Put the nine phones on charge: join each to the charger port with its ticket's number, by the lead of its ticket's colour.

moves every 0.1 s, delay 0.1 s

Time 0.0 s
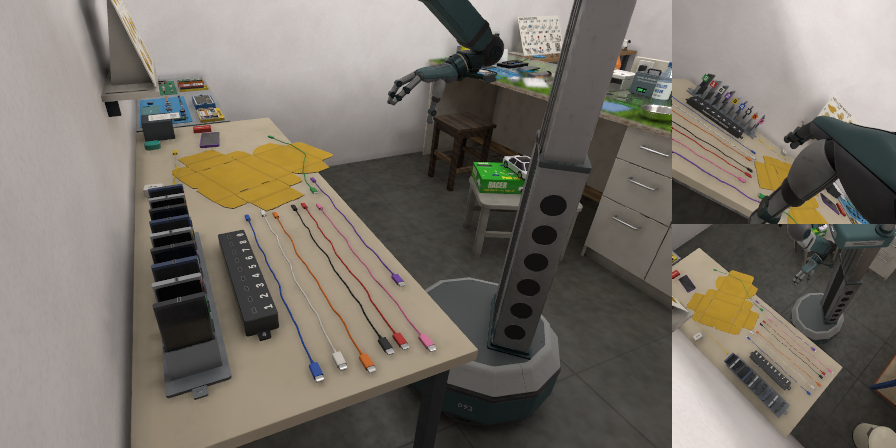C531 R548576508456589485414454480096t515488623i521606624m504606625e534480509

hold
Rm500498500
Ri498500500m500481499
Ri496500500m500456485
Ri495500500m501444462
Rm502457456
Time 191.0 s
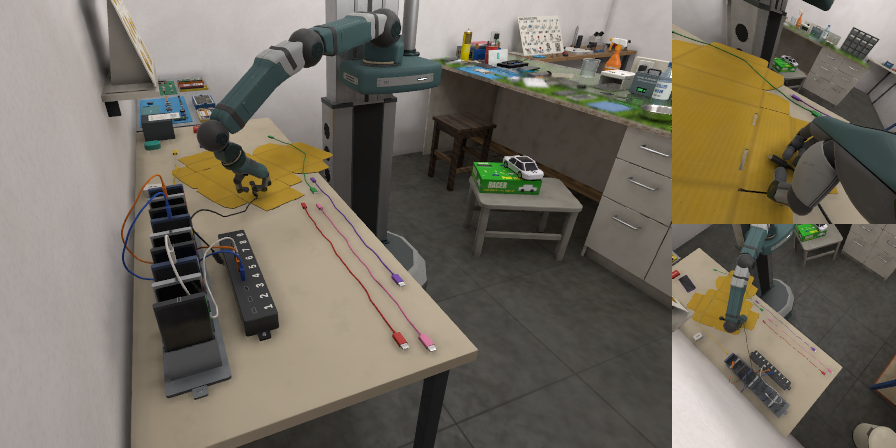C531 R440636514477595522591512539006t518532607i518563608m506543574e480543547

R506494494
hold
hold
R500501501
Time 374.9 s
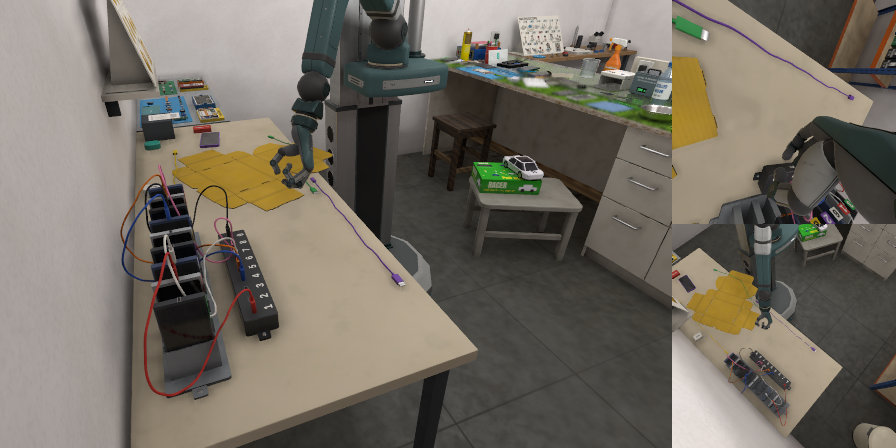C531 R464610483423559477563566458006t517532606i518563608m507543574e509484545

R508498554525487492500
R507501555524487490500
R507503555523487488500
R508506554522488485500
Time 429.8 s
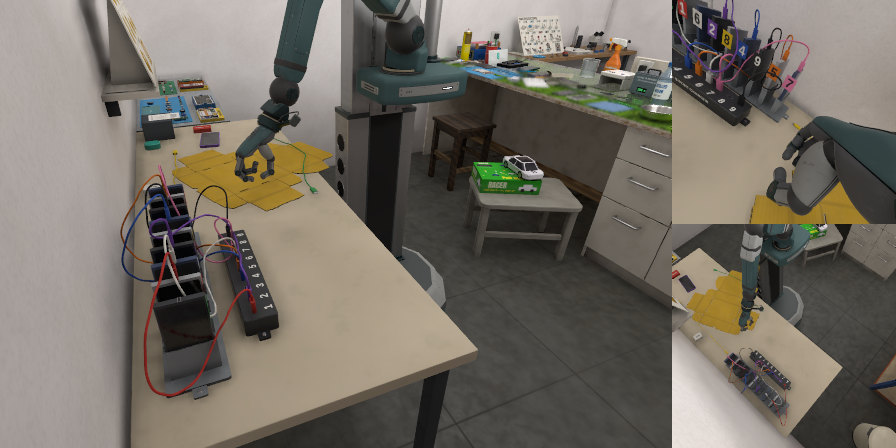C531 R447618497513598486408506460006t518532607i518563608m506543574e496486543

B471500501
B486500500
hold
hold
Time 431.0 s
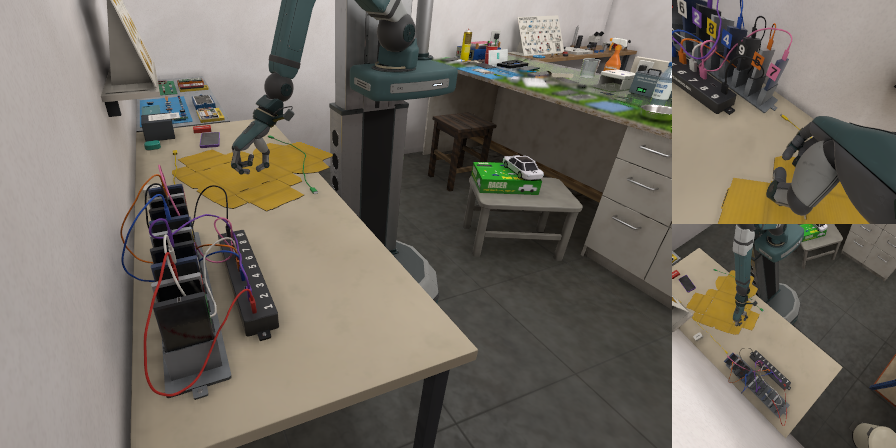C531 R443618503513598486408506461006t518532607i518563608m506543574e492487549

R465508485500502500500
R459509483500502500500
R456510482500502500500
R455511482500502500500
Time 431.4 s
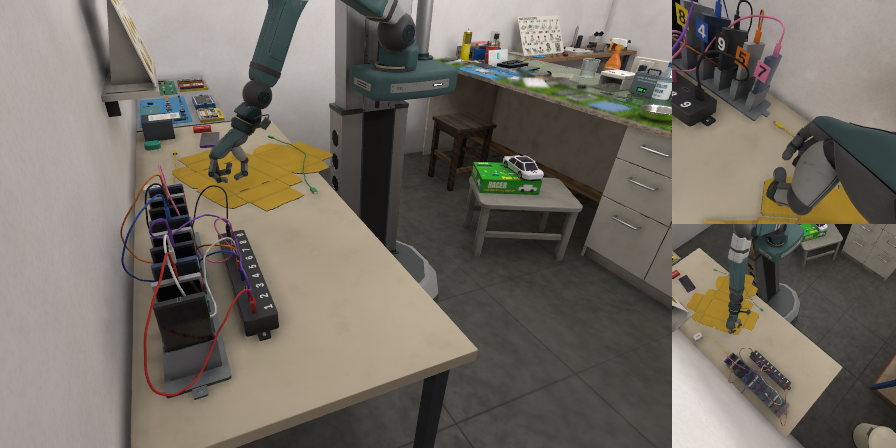C531 R426622495513598486407507463006t518532607i518563608m506543574e485497547

R454511482500502500500
R455510482499502501500
R458509483499502501500
R462509485
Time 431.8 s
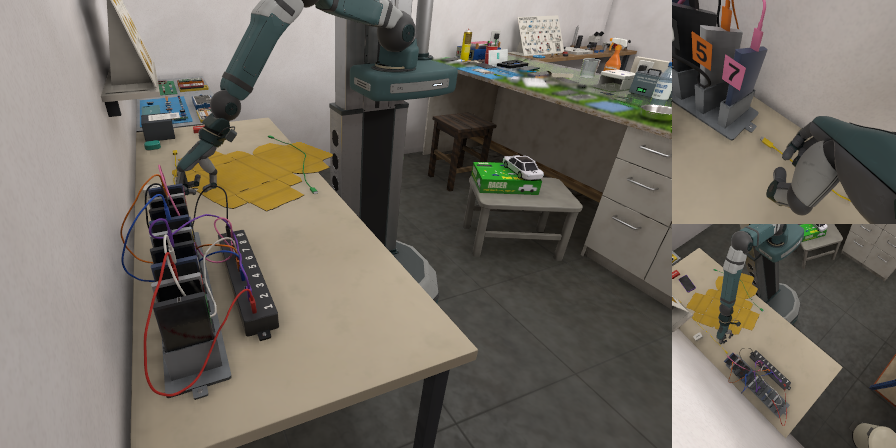C531 R410626488513598485406507465006t518532607i518563608m506543574e480508545

R470507489500501501500
R478505492
R488502496
hold
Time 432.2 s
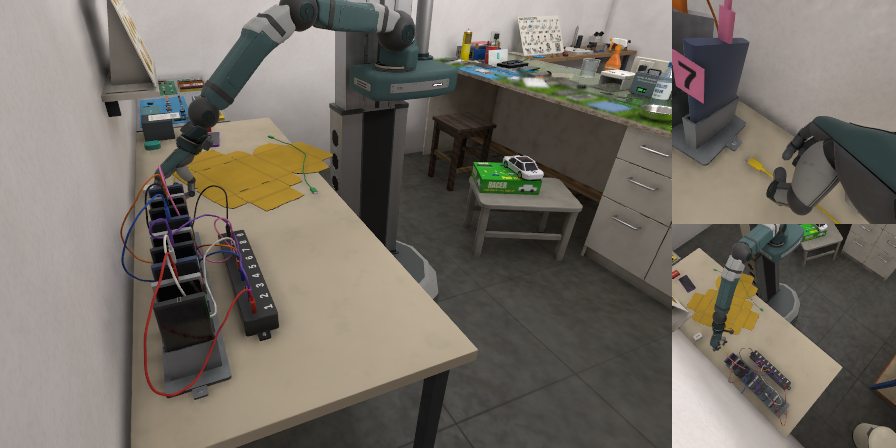C531 R398629483513598485406507466006t518532607i518563608m506543574e476522544

hold
hold
R500509496
R501518493
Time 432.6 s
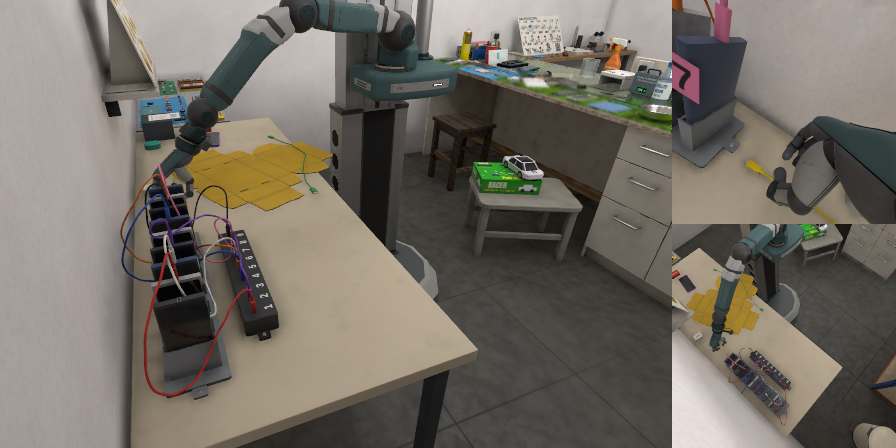C531 R397629483512598485406506467006t518532607i518563608m506543574e475523544

R501524493500500500500
R501523494
R501519497500500500500
R500514499
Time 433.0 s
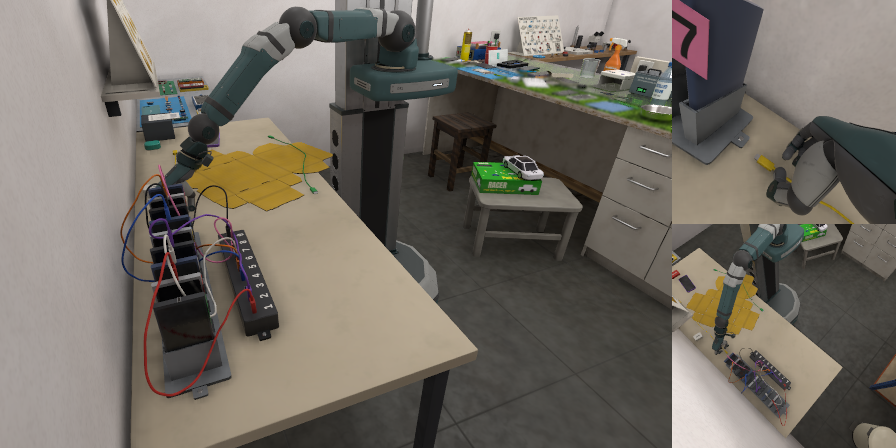C531 R398639480513598485406507466006t518532607i518563608m506543574e475532542

R500509499
R500506500
R500503500
hold
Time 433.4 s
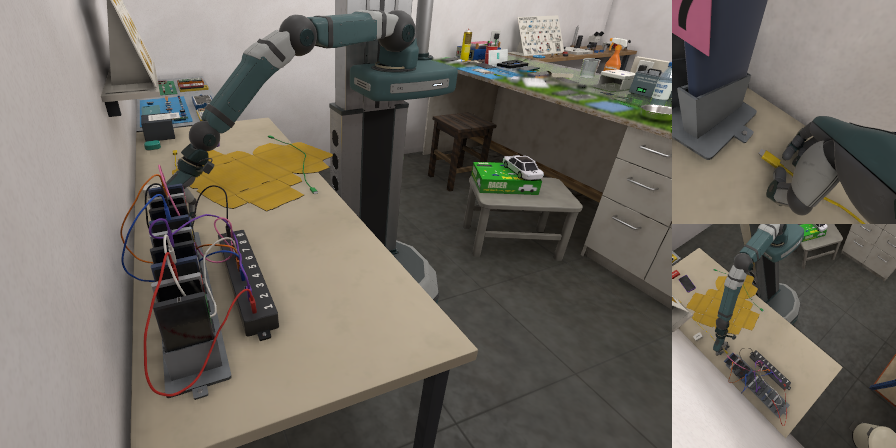C531 R398643480512598485406507466006t518532607i518562607m506543574e475537542

R501501500500500500500
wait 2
R502501501i500500501
R503501501t499504500i500496501
Rt500504500
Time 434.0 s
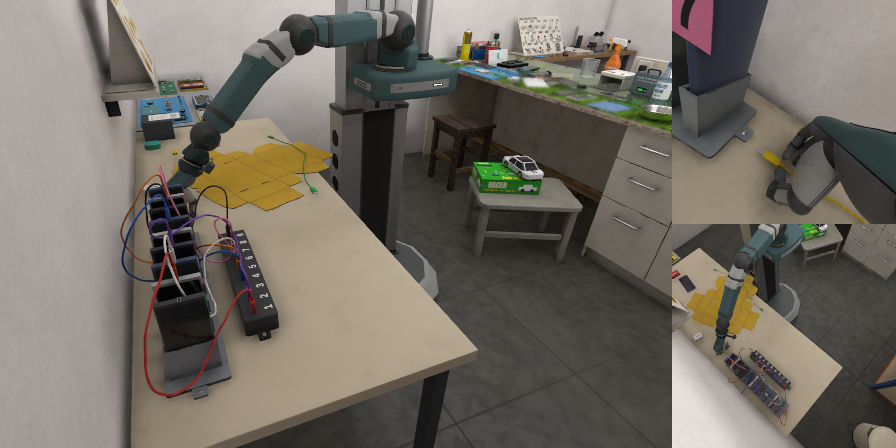C531 R398643480512598485406506466006t518532607i518562608m506543574e475537542

Rt500504500i501495500
Ri501495500
Rt500502500i501495500
Ri500495500
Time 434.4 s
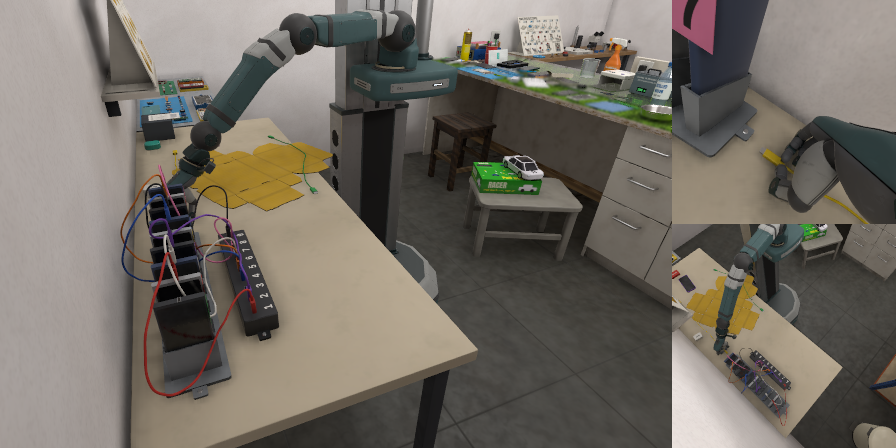C531 R398643480512598485406507466000t518536607i519556608m506543574e475536542

Rt500496500i500495500
Rt500502498i500497498
Rm500500499
Ri500498499m500500498
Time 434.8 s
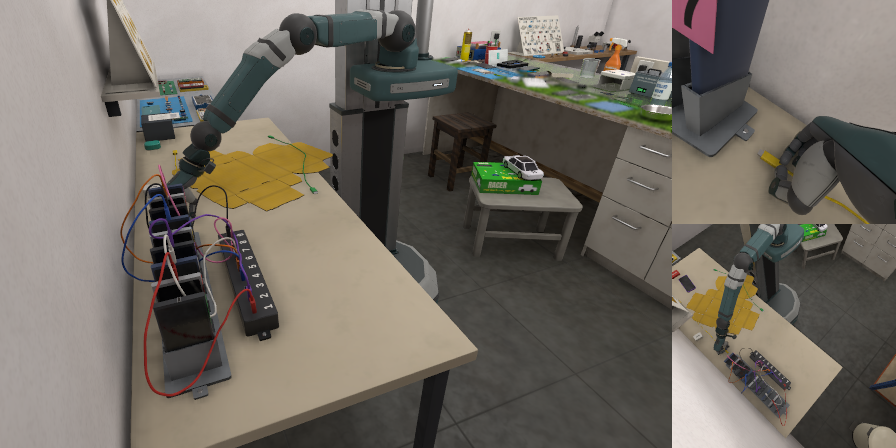C531 R399643480513598485406507466000t518536606i519552607m506543574e475536542

R500499500t500503499
Rt500504499i500497499m500500498
R500499500t501505498i501496498m500500498
Ri501495498m500500497
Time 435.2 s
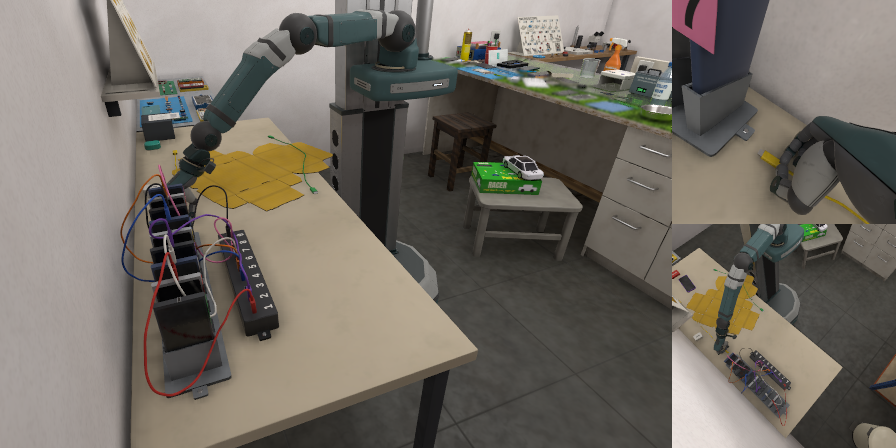C531 R399643480513598485406507466000t518537606i519552608m506544571e475536542

Rt501506497i501494497
Rt500507497m500500498
R500499500i501493496m500500498
R500498500t501508496
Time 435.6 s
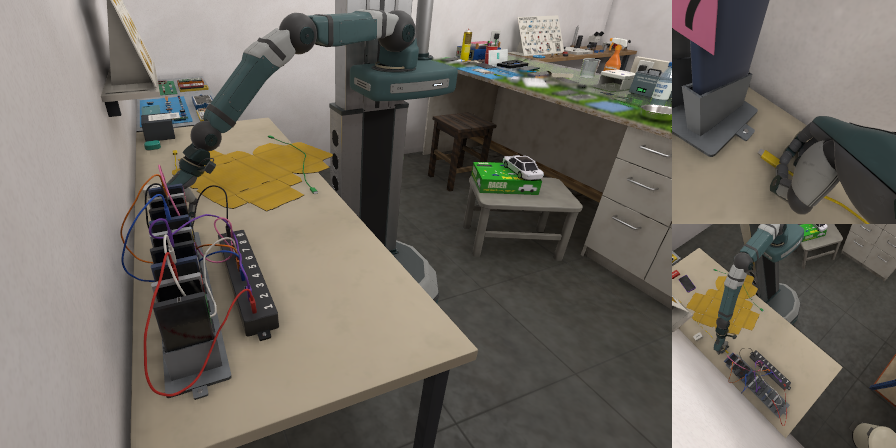C531 R399643480513598485406507466000t518538606i519552608m506544569e475536542

R500497500t501509496i502492495m500500498
R500494500
R500490500t501510495i502491494
R501485501500499501500t501511494i501490493m500501499
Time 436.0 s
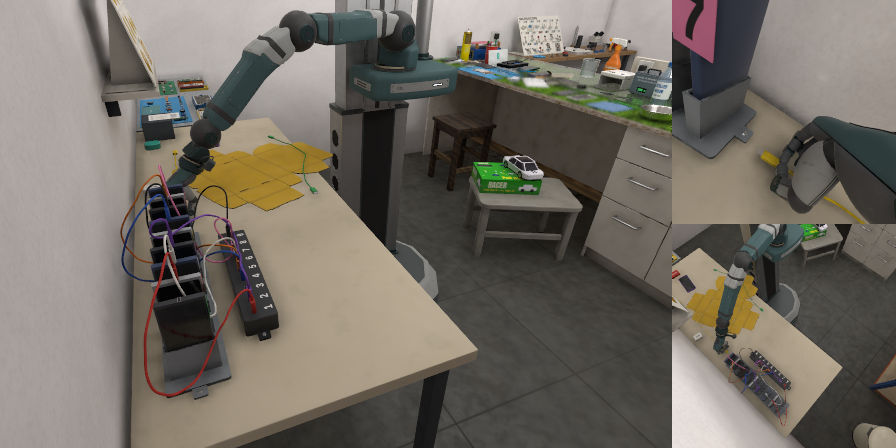C531 R399640480512598485406507466000t518538606i520552608m506544567e475533542

R503477506501496504500
R506468512503492507500t501512493i502489492m500501498
R508459517504490510500
R510453520505488512500t501513493i501488492
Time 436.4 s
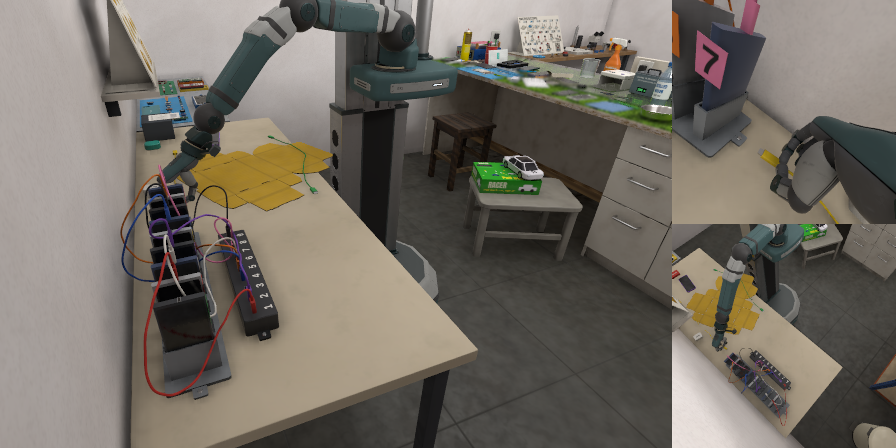C531 R400629484506599488409500459000t518538606i520552608m506545565e476523543

R511450522506487514500t502513492i503487491
R511449523506487514500t502514492
R510449522507488514500i503486490m500499501
R510450522507488514500t502515491i503485490
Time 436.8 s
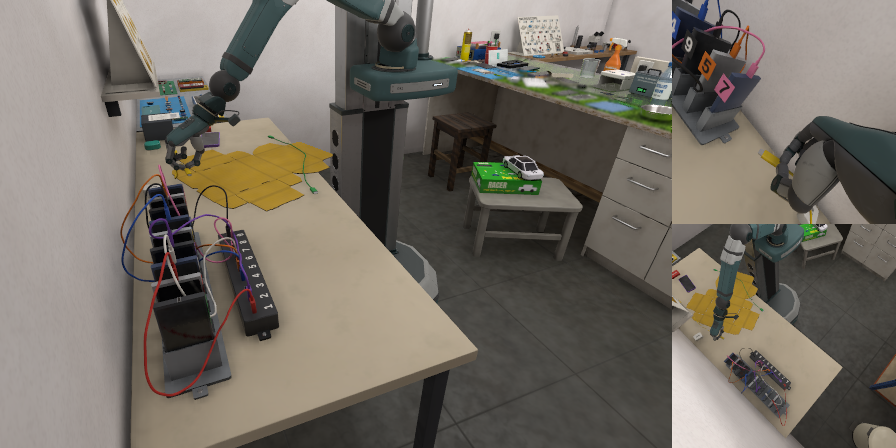C531 R404608494486599495420486442000t517539606i519553608m506545565e482499549

R511450522508489514500i503485489
R511450522508489515500t502516490m500500501
R513452519509488516500i503484488
R516457516510488517500t502517489
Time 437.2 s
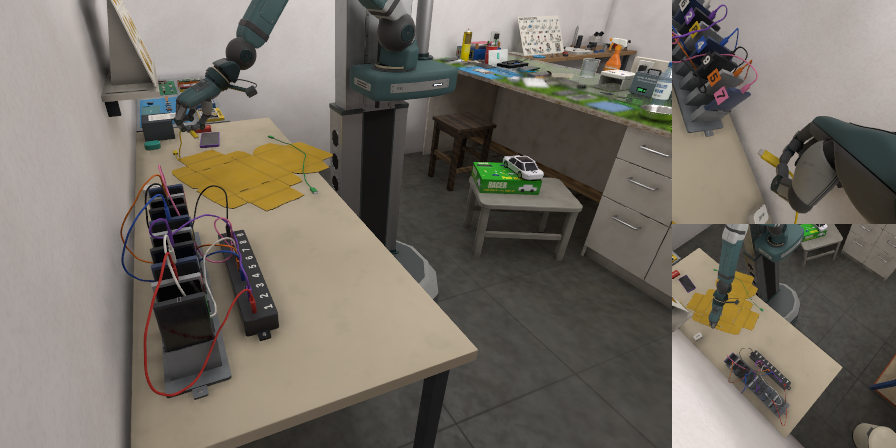C531 R407586503464593501435476428000t517539606i519553609m506544566e492481558

R519465509510487517500i504483487
R522474503511486518500
R523482497511486518500t503518488i504482486
R525488493510486518500
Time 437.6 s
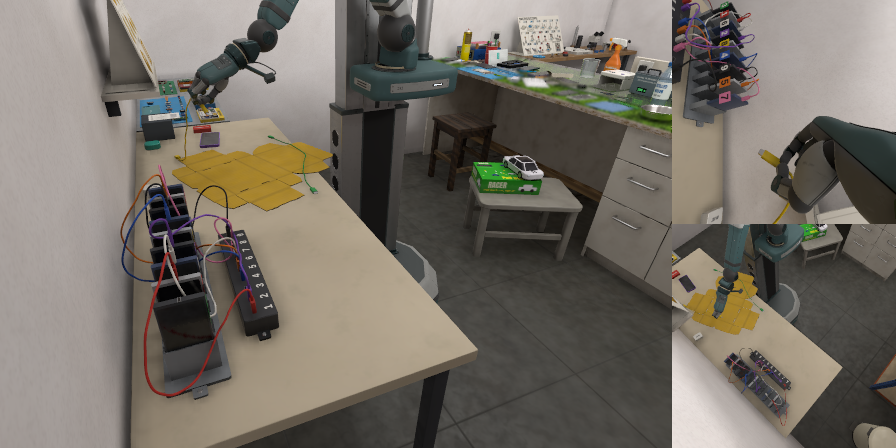C531 R417571506437577504462474411000t517539606i519552609m507544566e506469564

R527492491510486518500t503519487i504481485
R528495488510486518500
R528498486509487518500t503520486m500500499
R529500484508487519500t503521486i504480484
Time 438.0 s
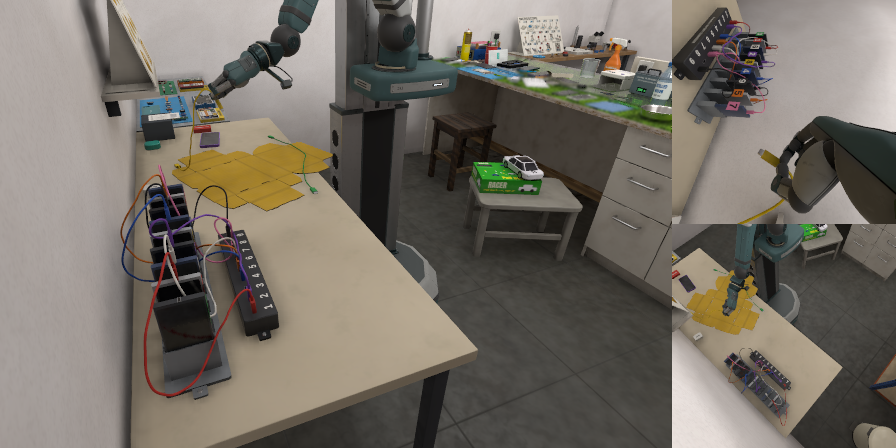C531 R428567501418557499488480403000t517539606i519552609m507544566e510467563

R529501484508487519500
R529502484509488520500t504522485i505479483
R528502485508489519500
R525501486506490518500t504523484i505478482
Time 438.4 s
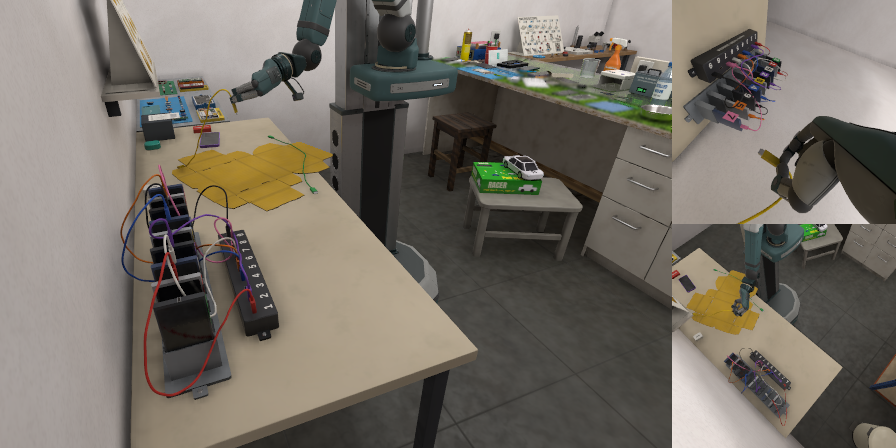C531 R439567495406532488510492401000t517539606i519553609m507544565e511469557

R520501489505493514500
R514501492504495510500t504524483i506477481
R508500496502497506500t504524482i506477480m500501499
R503500498500499502500i506476479
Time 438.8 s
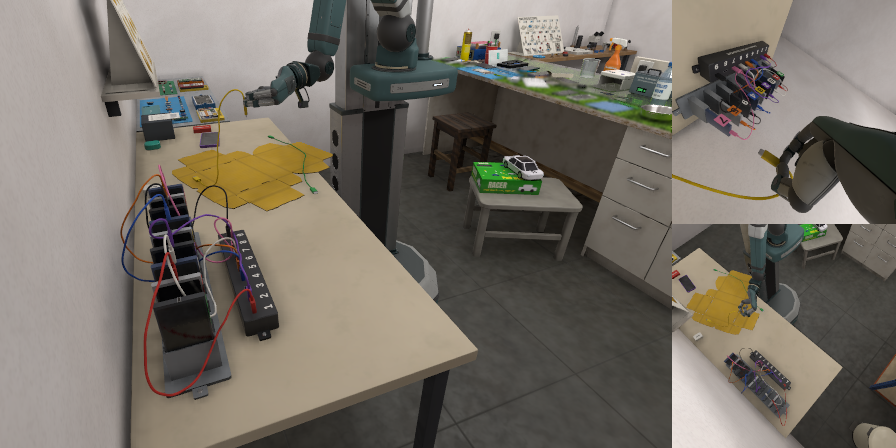C531 R445566491403517481519500402000t517539607i519553609m507544565e511471553

Rt504525481i506476478
hold
R500500500t505526480i507475477
hold
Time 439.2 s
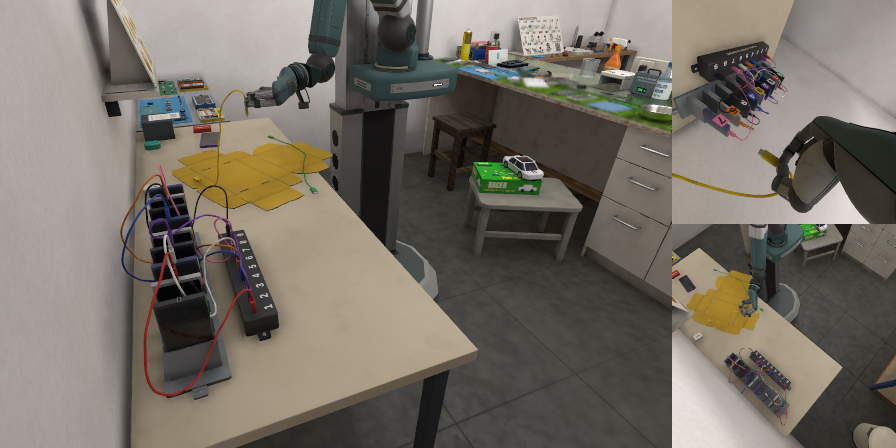C531 R446566491403517481519499402000t517539607i519553609m507545564e511471553

hold
Rt505527478i507474475m500500499
hold
hold
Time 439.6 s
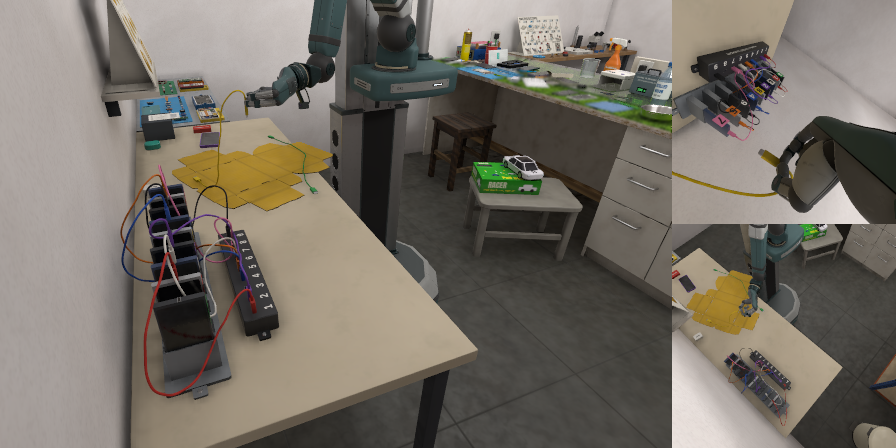C531 R446566491403517481519499402000t517540607i519553609m507545564e511471553

Rt505528477i507473474m500500499
hold
hold
hold
hold
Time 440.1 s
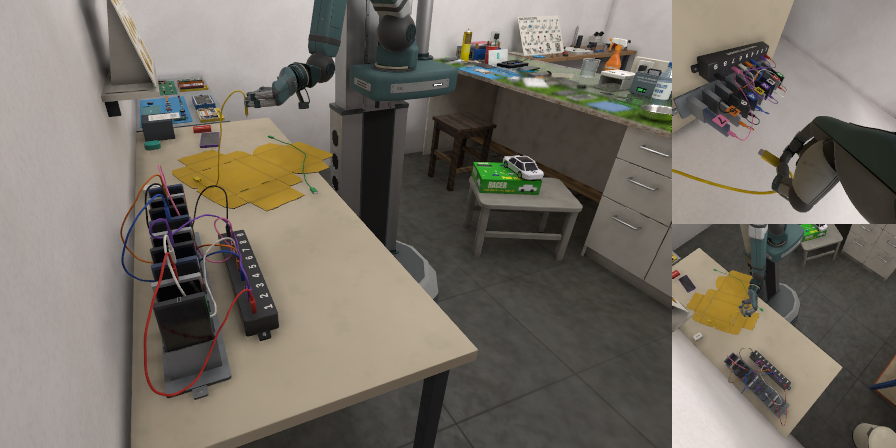C531 R446566491403517481519499402000t517540607i519553609m507545563e511471553

hold
hold
hold
hold
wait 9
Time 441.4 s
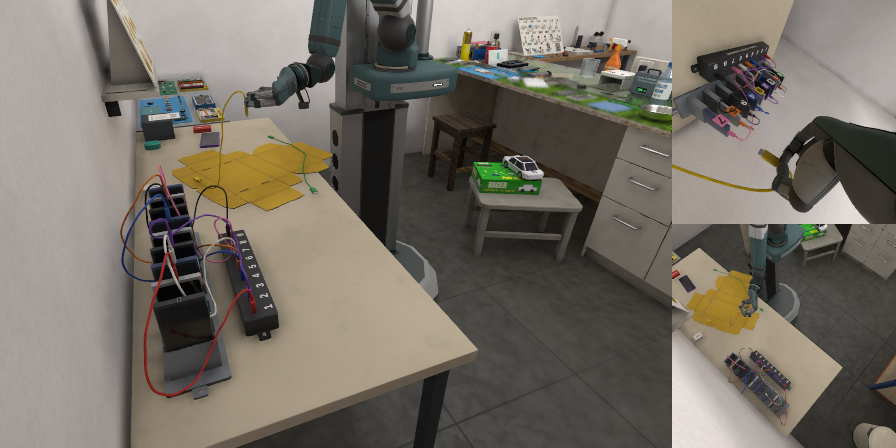C531 R446566491403517481519499402000t517540607i519553609m507545563e511471553

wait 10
R513502491500497500500
R527503480500493500500
R538504472501490499500
R544505468501489499500
